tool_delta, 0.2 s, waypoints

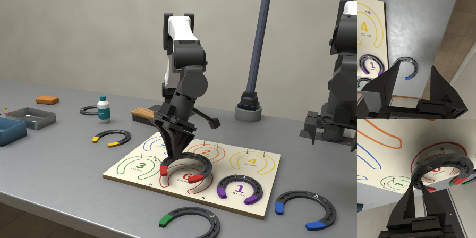R -8 364 710, -37 87 -33, 67 1 -74, 20. L 351 295 633, 0 100 3, 90 1 -44, 75. Camera 404, 0 35 94, 100 -1 0

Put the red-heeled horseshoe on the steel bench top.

R500499499500500500490
